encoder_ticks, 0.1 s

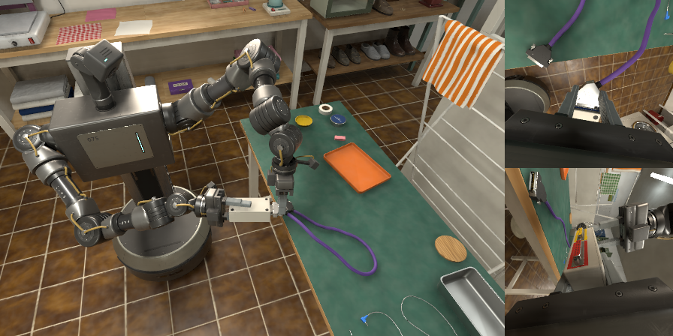R joints 61 -20 -65 77 -5 -27 121, 530 370 127, 44 90 5, -29 9 95, 41. L joints -24 138 20 92 -52 38 23, 553 469 146, 29 -10 -95, 90 -30 31, 37. Torso joints 483. Camera 1002 245 859, -64 19 -74, 29 96 0
2745,1821,1308,2925,1996,1739,3430,41,1773,3622,2281,3091,1452,2476,2310,37,483

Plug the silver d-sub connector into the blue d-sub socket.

2747,1813,1309,2912,1998,1747,3428,31,1771,3619,2285,3086,1457,2494,2305,0,483
